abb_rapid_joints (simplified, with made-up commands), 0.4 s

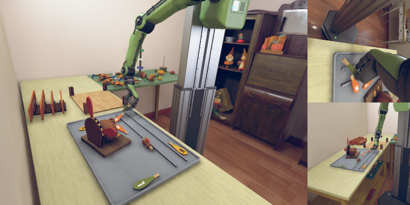R joints -62 31 59 32 -41, -111 -456 59, 23 -56 -80, 51 77 -39, 2, tips 15 36 124, 24 54 125, 6 53 125, -10 41 58. Torso joints 931. Base. Camera 853 -645 495, -87 32 -37, 33 94 6
MoveAbsJ [-62.2,31.1,59.4,32.5,-40.5], v10, fine, tool0;
g_MoveTo 2.2;
Set_thumb [14.9,36.2,123.8];
Set_index [23.9,54.2,125.0];
Set_middle [5.6,52.6,125.2];
Set_ring [-10.0,40.8,57.8];
Set_torso [930.9];
Set_base [0.0,0.0,0.0];

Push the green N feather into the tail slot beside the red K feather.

MoveAbsJ [-62.3,41.6,69.6,18.6,-12.9], v300, fine, tool0;
g_MoveTo 0.0;
Set_thumb [16.1,46.9,120.4];
Set_index [22.8,49.6,123.4];
Set_middle [5.3,46.1,122.1];
Set_ring [-10.0,41.6,56.8];
